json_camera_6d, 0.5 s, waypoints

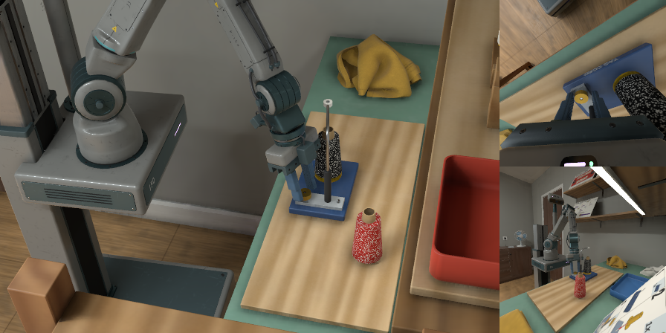R 111 46 1523, 26 83 50, 65 -53 55, 34. Camera 1945, -7 -75 -65
{"arm": {"position": [0.111, 0.046, 1.523], "rotation": [-0.718, -0.181, 0.673, 0.647, -0.529, 0.548], "gripper": 0.034}}

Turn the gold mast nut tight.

{"arm": {"position": [0.110, 0.050, 1.521], "rotation": [-0.883, 0.465, -0.068, -0.364, -0.586, 0.724], "gripper": 0.034}}
